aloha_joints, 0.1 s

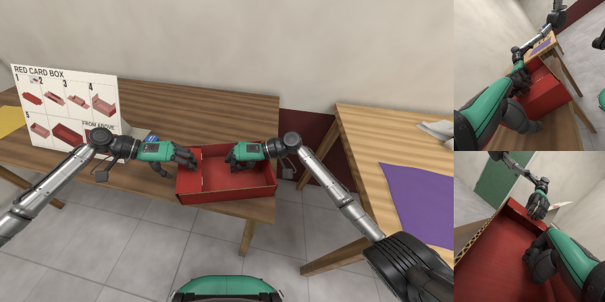R joints 31 23 -30 85 88 -67 -70, 480 -17 815, 4 43 -90, 6 90 43, 0, tips 21 44 81, 20 41 122, 6 44 74, -10 40 67, -23 38 59. L joints 23 47 -24 99 104 -69 -69, 441 149 857, 3 -38 -92, -10 92 -38, 77, tips 15 -4 124, 21 -95 125, 4 -97 125, -12 -93 121, -28 -96 107. Torso joints 256. Base. Head 0 42. Camera 130 0 1307, 66 0 -75, 0 -100 0
[0.410, 0.824, -0.410, 1.736, 1.813, -1.202, -1.200, 0.80, 0.015, -0.004, 0.124, 0.021, -0.095, 0.125, 0.004, -0.097, 0.125, -0.012, -0.093, 0.121, -0.028, -0.096, 0.107, 0.537, 0.405, -0.524, 1.488, 1.539, -1.177, -1.223, 0.00, 0.021, 0.044, 0.081, 0.020, 0.041, 0.122, 0.006, 0.044, 0.074, -0.010, 0.040, 0.067, -0.023, 0.038, 0.059, 0.256, 0.000, 0.000, 0.000, -0.001, 0.734]

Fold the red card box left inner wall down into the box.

[0.450, 0.838, -0.457, 1.748, 1.780, -1.194, -1.155, 0.78, 0.015, -0.007, 0.125, 0.021, -0.094, 0.126, 0.004, -0.098, 0.126, -0.012, -0.094, 0.121, -0.028, -0.094, 0.108, 0.533, 0.402, -0.529, 1.473, 1.534, -1.176, -1.235, 0.00, 0.021, 0.044, 0.081, 0.020, 0.033, 0.118, 0.006, 0.044, 0.074, -0.010, 0.040, 0.066, -0.023, 0.038, 0.059, 0.255, 0.000, 0.000, 0.000, -0.003, 0.734]
